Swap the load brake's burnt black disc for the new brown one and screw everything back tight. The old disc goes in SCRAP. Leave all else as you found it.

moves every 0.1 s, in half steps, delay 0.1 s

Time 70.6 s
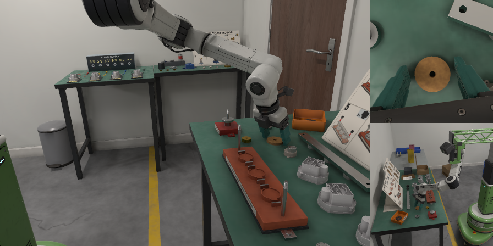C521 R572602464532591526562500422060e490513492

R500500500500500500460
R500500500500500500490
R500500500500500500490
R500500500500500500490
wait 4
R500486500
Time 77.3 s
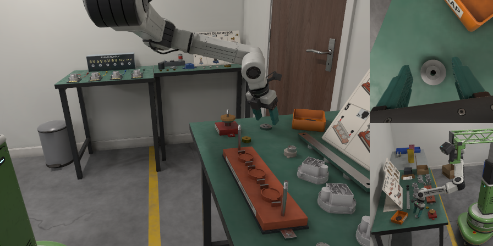C521 R572599495532591527564500423062e477516494

R500524500
R500512500
hold
hold
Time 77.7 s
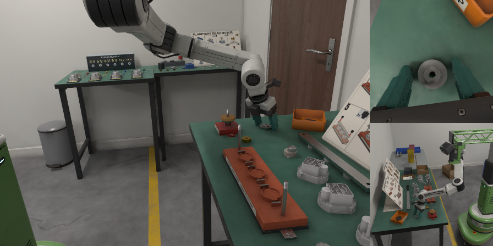C521 R572602495533591527564500423062e477518493

R500500500500500500460
R500500500500500500460
R501500498500500500460
hold
R501498498500500500460
R500498500500500500460
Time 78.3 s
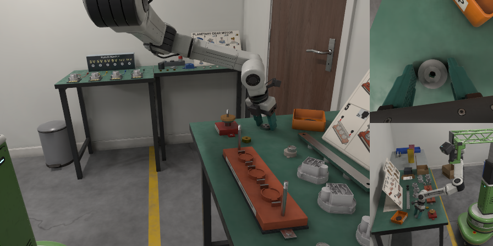C521 R572602495532591527564500423042e477518493

R500498500500500500490
R500498500500500500490
R500500500500500500490
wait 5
R498486499
R496468499
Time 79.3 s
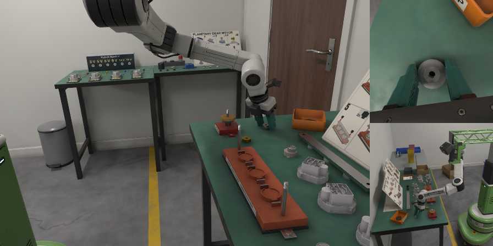C521 R572601495532591527564500423042e477518493

R485446500500498500500
R469432500500494500500
R440428498500490500500
R416434496500488500500
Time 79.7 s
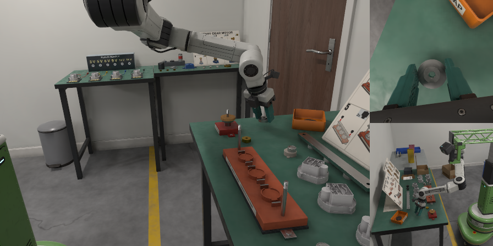C521 R567590495532591528566500425042e470510496

R404438496500486500500
R401442498500484500500
R407450497499486502500
R420462497499488502500
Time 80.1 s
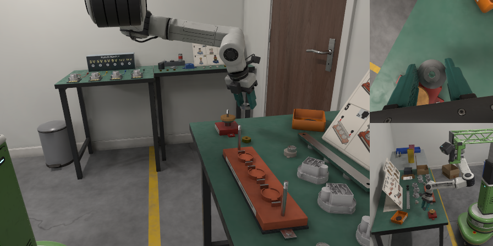C521 R547578494529590531574500432042e451502497

R440486498500490500500
R459512497500492500500
R478528498
R492528500
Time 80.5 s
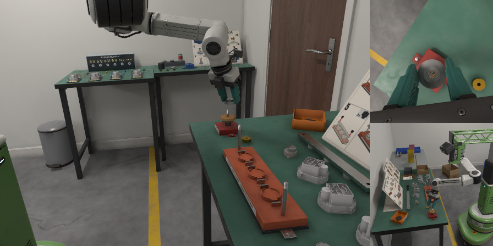C521 R536577493527591533578500437042e443502495

R498518499
hold
hold
hold
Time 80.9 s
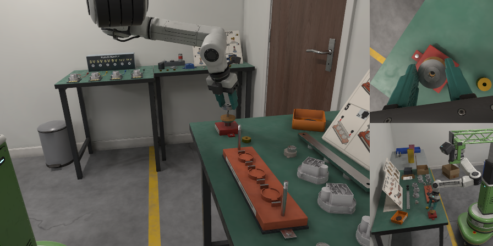C521 R536580493527591533578500437042e443503495

R502504501
R502510501
R500514500
R500514500
R500522500
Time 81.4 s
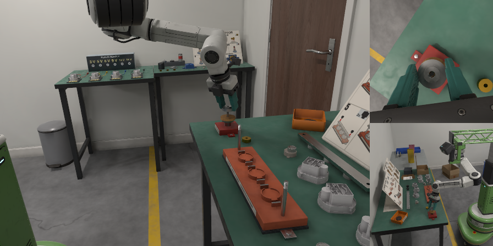C521 R536583493527591533578500437042e444505495

R500528500
R500524500
R500516500500500500515
R500510500
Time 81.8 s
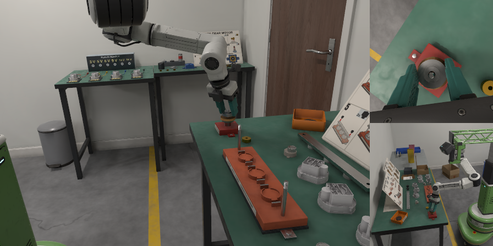C521 R536587493527591533578500437042e444508494

hold
hold
hold
hold
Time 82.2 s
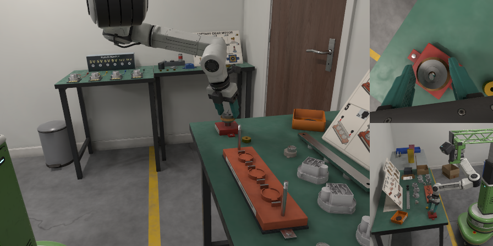C521 R536588493526591533578500437057e444508494

hold
hold
R500484500
R500468500
R501452498498496499500
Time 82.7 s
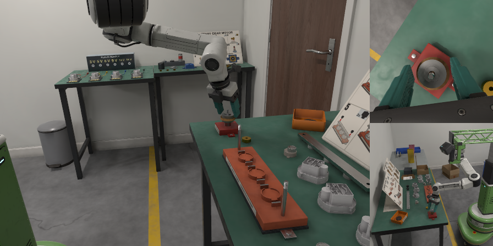C521 R536584493526591533578500437057e444506495

R502448494495488496491
R504460485488468492500
R509478475478446490500
R513496466468426487500
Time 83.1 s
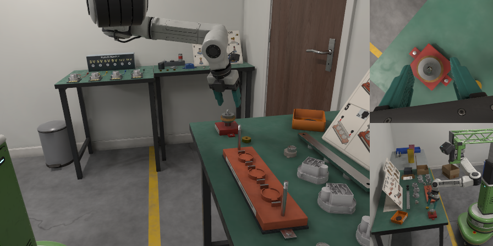C521 R537577490524592530590491456057e445506495

R515506461466412487500
R515512459466404489500
R516512457468402489500
R516512457471400492500
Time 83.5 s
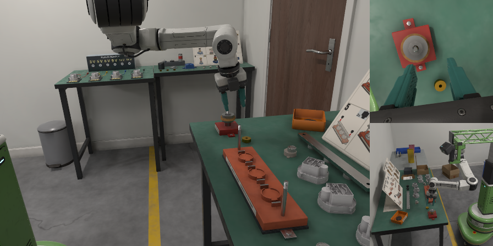C521 R540579480515597519592479534048e451521492

R516510457472400495500
R515510459474400497500
R514512458475400499500e542554474
R514514456478400504500e545528485
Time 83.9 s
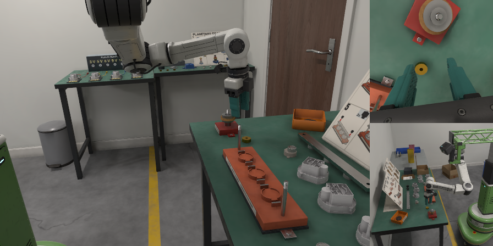C521 R543581473508599509552488584048e459535487

R515518459481402507500e544500500
R513530466486418506500e532506496
R509544475490440506500e516526486
R504546485495466503500
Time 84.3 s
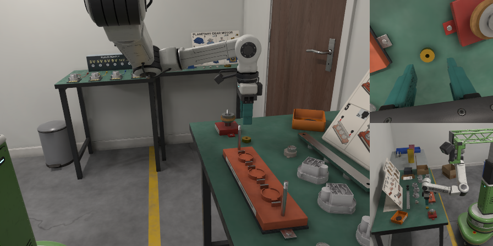C521 R546589465500600500493500600048e466538485

R502534494
R500518500
hold
R500500500500500500500
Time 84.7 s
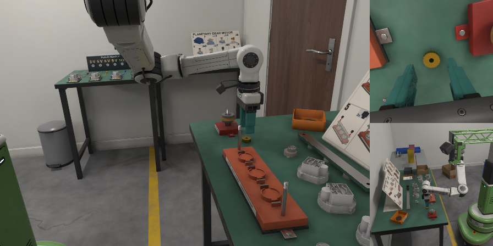C521 R546593465500600500490500600048e466540484

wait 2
R500514500
R500528500
R500538500
R500540500
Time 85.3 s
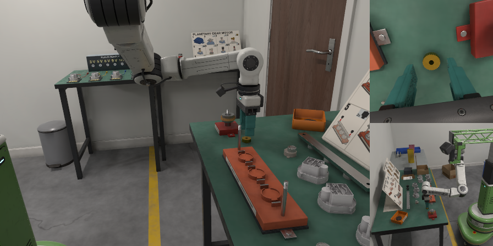C521 R547598465500600500490500600048e466542482

R500534500
R500524500
R500512500
hold
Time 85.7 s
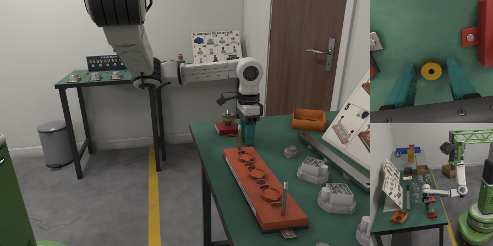C521 R547603465500600500490500600048e465545481

hold
R500498500500500500460
R500498500500500500460
R500500500500500500460
hold
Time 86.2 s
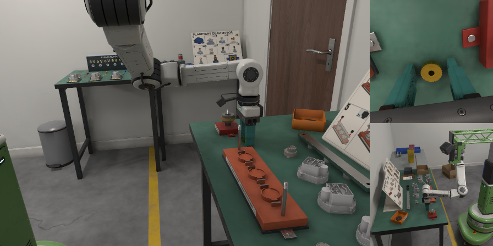C521 R547603465500600500490500600041e465545481

R498500499500500500460
hold
R500498500
hold
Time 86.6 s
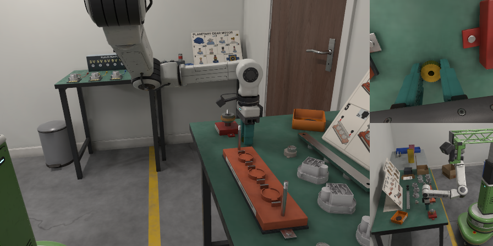C521 R547603465500600500490500600029e465545481

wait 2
R500486500
R500472500500498500500
R497452503500488500500
R495440509500472500500
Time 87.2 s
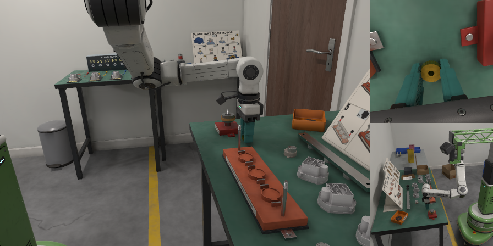C521 R546598465500600500487500599029e465543482

R491442518500446500500e494490507
R489454526500424500500e488480513
R485466531500410500500e485470519
R484474535500404500500e483474516
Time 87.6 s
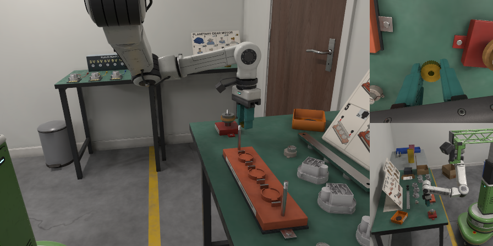C521 R545588469500600500448500586029e463539484

R485478533498402499500e482476514
R485478533500402500500e482480512
R485478533500402500500e484476512
R485478533500402500500e484472514
